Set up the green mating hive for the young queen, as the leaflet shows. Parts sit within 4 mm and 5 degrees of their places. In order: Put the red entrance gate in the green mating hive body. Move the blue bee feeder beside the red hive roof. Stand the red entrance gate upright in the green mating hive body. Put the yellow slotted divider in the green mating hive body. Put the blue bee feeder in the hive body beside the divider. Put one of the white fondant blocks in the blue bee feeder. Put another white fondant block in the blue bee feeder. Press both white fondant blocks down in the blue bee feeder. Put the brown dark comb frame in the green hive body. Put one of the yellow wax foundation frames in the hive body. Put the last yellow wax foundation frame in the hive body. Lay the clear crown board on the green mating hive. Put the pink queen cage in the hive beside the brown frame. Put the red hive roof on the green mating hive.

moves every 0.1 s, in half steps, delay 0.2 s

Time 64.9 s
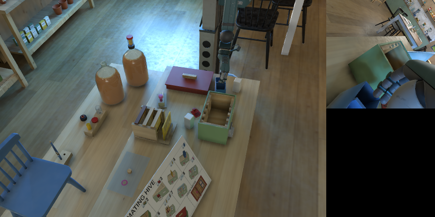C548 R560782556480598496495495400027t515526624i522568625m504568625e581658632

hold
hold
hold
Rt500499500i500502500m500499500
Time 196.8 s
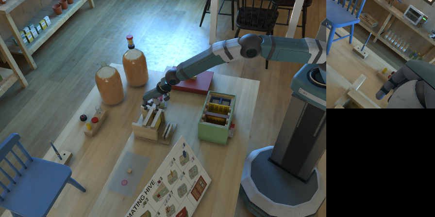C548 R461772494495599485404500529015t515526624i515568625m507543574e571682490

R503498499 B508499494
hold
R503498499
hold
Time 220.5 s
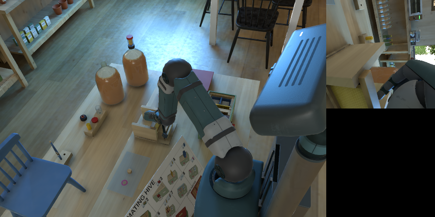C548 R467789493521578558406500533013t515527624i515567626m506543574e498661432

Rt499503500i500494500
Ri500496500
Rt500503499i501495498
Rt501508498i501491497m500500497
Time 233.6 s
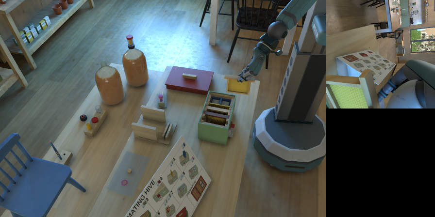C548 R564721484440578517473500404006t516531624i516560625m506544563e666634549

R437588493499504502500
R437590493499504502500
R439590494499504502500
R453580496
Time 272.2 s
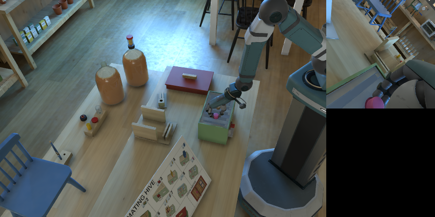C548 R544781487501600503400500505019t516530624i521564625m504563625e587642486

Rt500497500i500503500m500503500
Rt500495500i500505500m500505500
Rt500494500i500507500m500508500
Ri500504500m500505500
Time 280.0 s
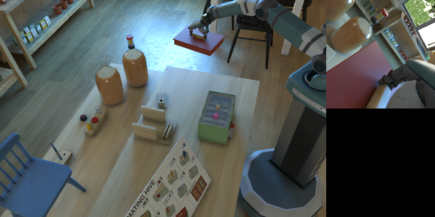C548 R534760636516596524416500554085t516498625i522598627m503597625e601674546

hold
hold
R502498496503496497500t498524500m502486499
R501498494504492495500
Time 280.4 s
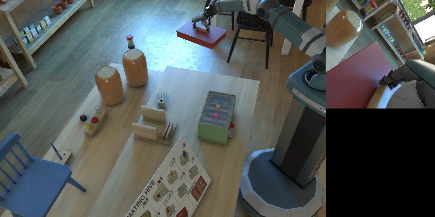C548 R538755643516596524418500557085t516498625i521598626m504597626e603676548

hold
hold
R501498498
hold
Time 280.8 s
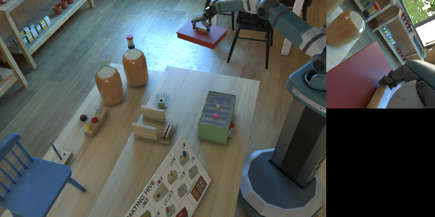C548 R538755642517595526416500554084t516498625i521598627m504597625e603675548

hold
hold
B498500503
B494500508
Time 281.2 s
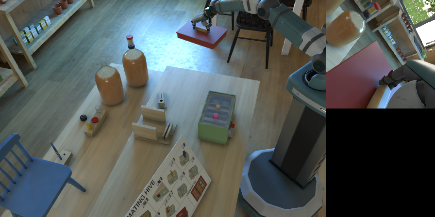C548 R538756642517595526416500554084t516498625i521598627m504597625e603675547

B489500515
B484500522
R500496500 B479499528
R499496497 B474499534
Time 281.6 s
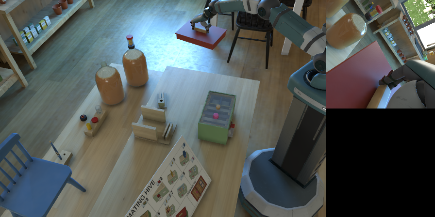C548 R537756640516595526414500552084t516498625i521598627m504597625e604675548

R499498497 B470499539
B466499544
B462498551
B458498557
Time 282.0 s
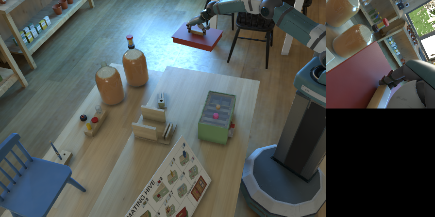C548 R530756634513595528410500543084t516498625i521598627m504597625e606674548

B454497560
B450497564
R500498500 B448497568
B445496572
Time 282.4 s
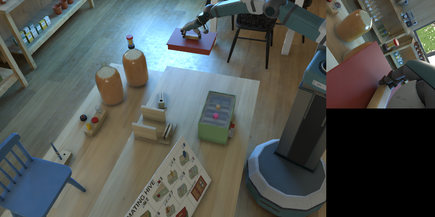C548 R521756621509595530404500527084t516498625i521598627m504597625e610675550

R499498497 B442496577
B439495580
R502496501 B437495582
B436495585
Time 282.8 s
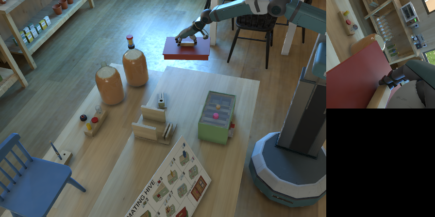C548 R513756604502595531400500506084t515498625i521598627m504597625e616675553

B435495585
B433494588
B432494589
R500498500 B432494589
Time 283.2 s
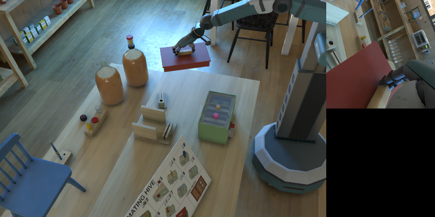C548 R509755583494595531402500481084t515498625i521598627m504597625e621674558

B432494587
B432494588
B433494588
B435494586
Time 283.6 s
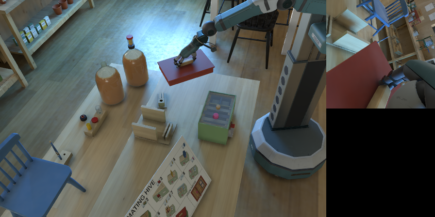C548 R511755560487595528410500457084t515498625i521598627m504597625e625674565

Ri498490502m502486500 B435494584
B437494581
B439495579
B442495575
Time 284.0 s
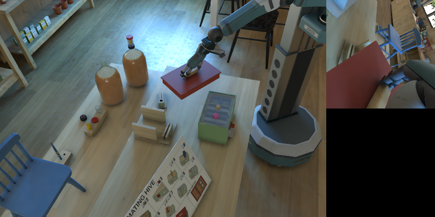C548 R518755538480595524424500435084t515498625i521598627m504597626e627674572

B444495572
B447495569
R499498502 B450496563
B453496557
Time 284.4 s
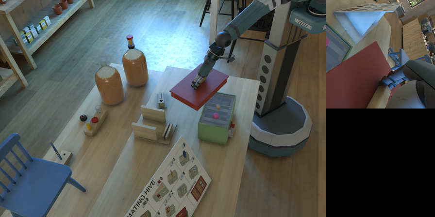C548 R528755521475595519440500420084t515498625i521598627m505597626e627674579

B456497552
B461497547
B465498541
B469498536
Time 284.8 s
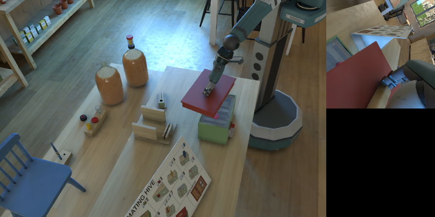C548 R539756510472595514455500411084t515498625i521598627m505597626e626675584

R499498502 B473499528
B478499523
B483499517
R500496500 B487499514
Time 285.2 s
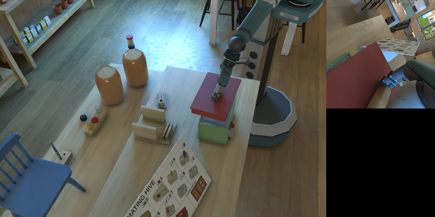C548 R546756504471595511466500406084t515498625i521598627m505597626e625675587

B492499509
hold
hold
hold
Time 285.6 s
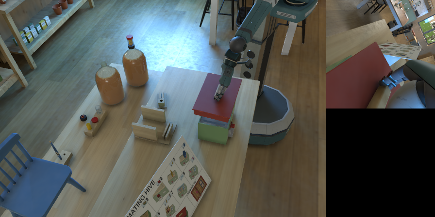C548 R548755503471595510469500405084t515498625i521598627m505597626e623675589

hold
hold
hold
hold
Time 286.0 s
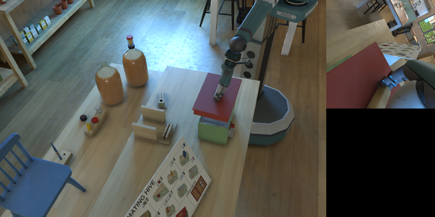C548 R548755503471595510469500405084t515498625i521598627m505597626e623675589

hold
hold
hold
R504514491 B500500500
R506530483
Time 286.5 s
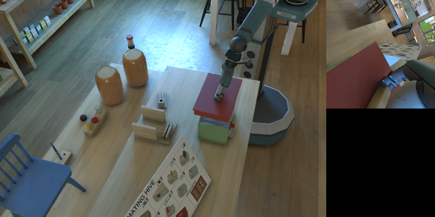C548 R549755502471595510469500405084t515498625i521598627m505597626e623675589

R504534486500500500500
R500524496
R500510500
Rt500524501i498492502m501486500
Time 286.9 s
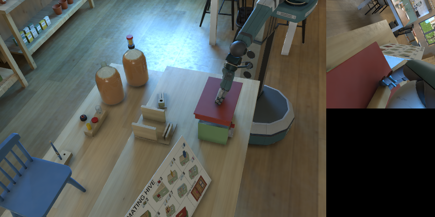C548 R549761500471595510470500405084t515498625i521598627m505597626e623680588

hold
R500498500
R501498503499500502500
R502502501501498503500
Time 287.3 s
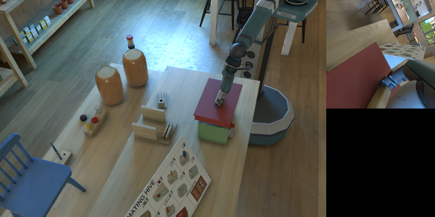C548 R549762500471595509470500405084t515498625i521597627m505597626e623681587

R503506499500494504500
R505512498503494503500
R503512499501496503500
R502512501i498498500m501482499
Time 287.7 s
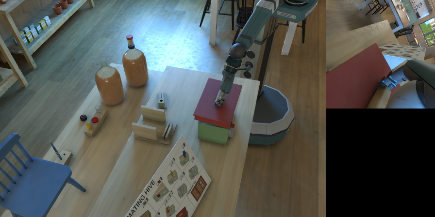C548 R549763500469595509471500404084t515498625i521597627m505597626e623681587

R502512501
R502516501
R499520502
R499518502
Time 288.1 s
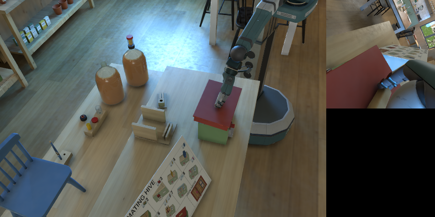C548 R550766499468594509473500404079t516500625i521591628m504599626e623683587

R499514502
R499518502
R499524502
hold
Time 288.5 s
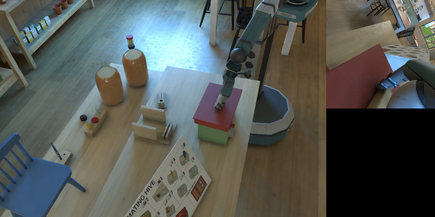C548 R550769499468594508473499404079t516500625i520590628m503599626e623685587

R498522504
hold
Rt500522500i500503499m503480499
R500520504
R500510504
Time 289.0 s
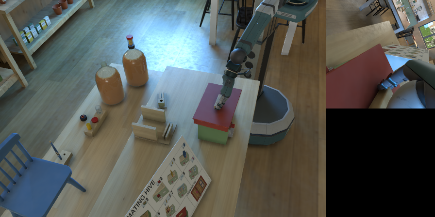C548 R549770499467594508473498404079t514500625i520590628m503599626e623686586

R501498503
R499476502
R499456502
R499458502
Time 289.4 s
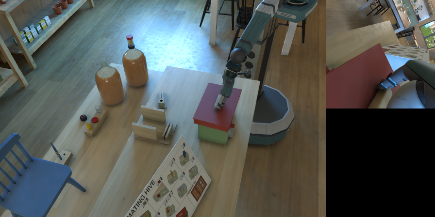C548 R550769499468594509473499404079t515501625i520590628m504599626e623685587

R501480503
hold
hold
R531482477500496500500
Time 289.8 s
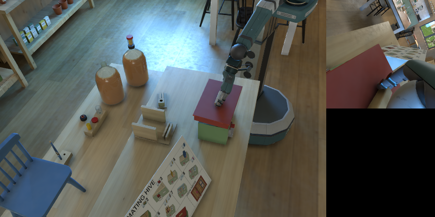C548 R550764499468594509473500404079t516501625i521590628m504599626e623681587

R563464454499492497500
R582456441497490497500
R577460447497492497500
R550472468
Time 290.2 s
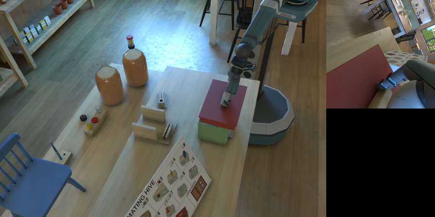C548 R557759493469595507477500403079t516500625i521590628m504599626e626679586

R521488488
hold
hold
B499500500
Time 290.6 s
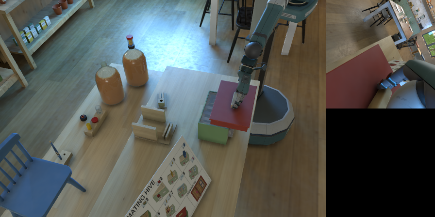C548 R566755487470595505479499402079t516501625i521590628m504599626e631676583

B490500500
B475500499
B460500497
B455501494
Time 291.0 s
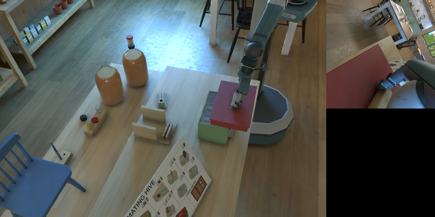C548 R566756488470595505480499402079t516501625i521590628m504599626e630676584

B461501494
B476500497
hold
hold
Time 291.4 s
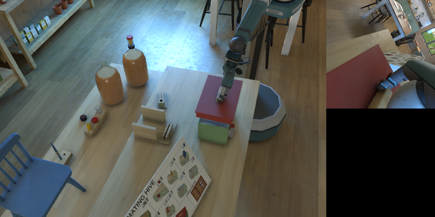C548 R549755500470595505479499402079t516501625i521590628m504599626e616676594

hold
hold
hold
hold
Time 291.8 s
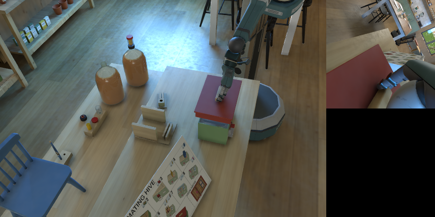C548 R550755500470595506479499402079t516501625i521590628m504599626e615676596

hold
hold
hold
R501516503
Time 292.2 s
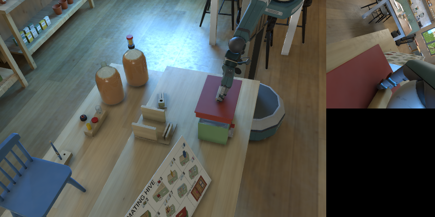C548 R550755500470595506479499402079t516501625i521590628m504599626e615676596

R501532503t498522499m500480499
R501536503
R499524502
R499510502
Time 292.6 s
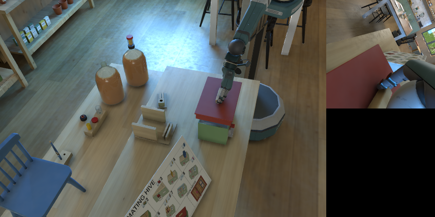C548 R550760500470595506479499402079t516501625i521590628m504599626e615678595

hold
hold
R500504500499498502500
R503510499
R503514499
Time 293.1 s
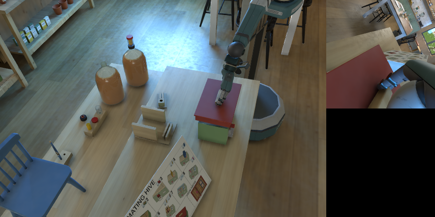C548 R550762500470595506479499402079t516501625i520590628m503599626e614680595

R502512501t497522500i500503499m502480499
R500510500
R500510500
R499516502
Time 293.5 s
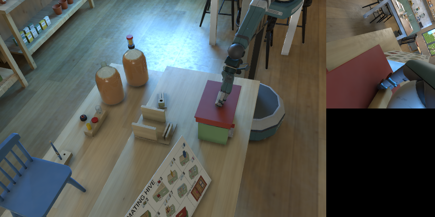C548 R550765500469595505480499402079t516501625i520590628m503599626e614681594

R499520502
R499520502
R500516500
R500514500
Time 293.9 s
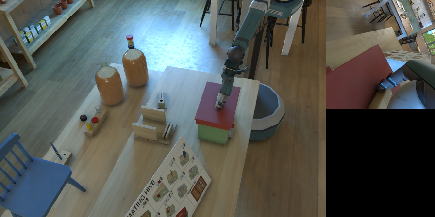C548 R550769500469595505480499402079t515500625i521590628m504599626e614684594

R501512503
R499506502
hold
hold
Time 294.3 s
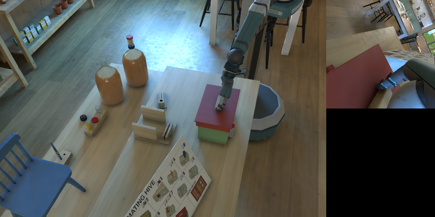C548 R550773500469595505480499402079t515500625i521590628m504599626e614687594

R499502502t499517501i500502500m501485500
Rt500506501i500501500m500495501
Rt500499500m500501500
Rt500497500i500501500m500503500
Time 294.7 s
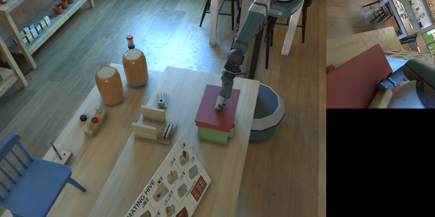C548 R550773500469595505480498402079t515500625i521590628m504599626e614687594

Rt500495500m500504500
Rt500490498i500509498m501505499
Ri500514496
Ri500516495m500501499
Ri500514495
Ri500507498
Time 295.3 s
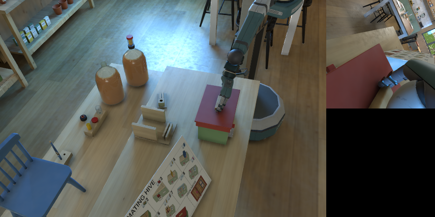C548 R550773500469595505480498402096t515491624i521597627m504606625e614687594

Ri500502499
Ri500498501
hold
hold
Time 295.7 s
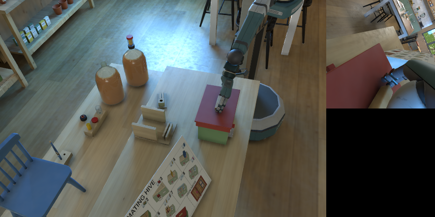C548 R550773500469595505480499402096t515489623i521607624m504605625e614687594

hold
hold
R500498500
R500490500
R500482500
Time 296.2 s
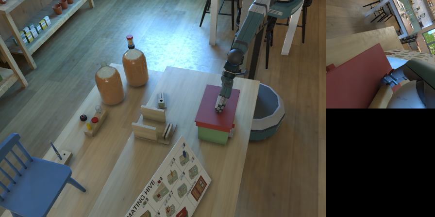C548 R550773500469595505480499402096t515489623i521605624m504605625e614687594

R500470500
R502458501
R502438501
R500420500
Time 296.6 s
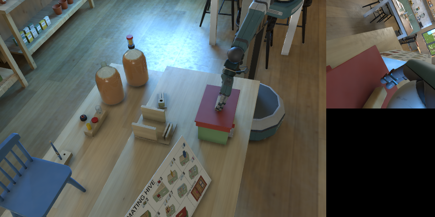C548 R550768500469595505480498402096t515489623i521605624m504605625e614685594

R500408500
R500408500
R500438500
R500476500
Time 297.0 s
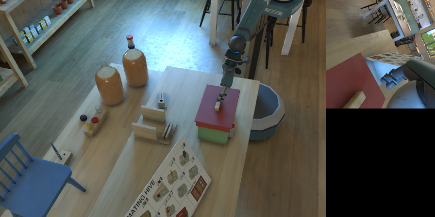C548 R550752500469595505480498402096t515489623i521605624m504605625e615675596

hold
hold
hold
hold
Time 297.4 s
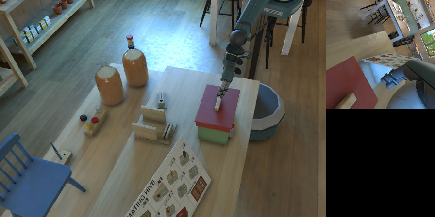C548 R550747500469595505480499402096t515489623i521605624m504605625e616671597

hold
hold
hold
hold
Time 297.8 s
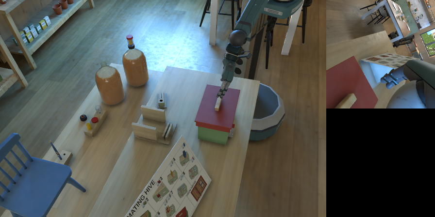C548 R550747500469595505480499402096t515489623i521605624m504605625e616671597

hold
hold
hold
hold
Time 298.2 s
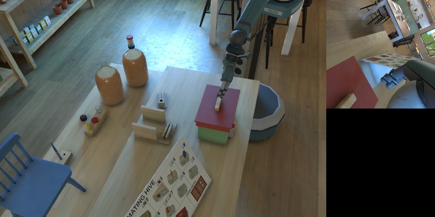C548 R550747500469595505480499402096t515489623i521605624m504605625e616671597

hold
hold
hold
hold
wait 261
done
